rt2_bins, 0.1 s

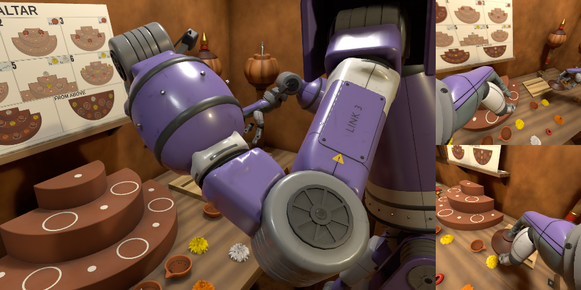R 387 -132 201, -3 42 -91, 98 17 4, 28, tips 15 17 124, 15 77 126, 6 43 75, -10 40 66. L 361 264 365, -12 -55 -83, -98 21 0, 8, tips 15 -30 124, 15 -64 126, 6 -43 74, -10 -40 66. Base. Camera -16 729 562, 47 -80 -37, -87 -50 -2

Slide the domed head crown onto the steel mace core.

0 129 145 137 128 127 135 181 128 128 128 128 128 128 128 128 128 128 128 128 128 128 128 128 128 128 233 128 128 128 128 128 128 128 128 128 128 128 128 128 128 128
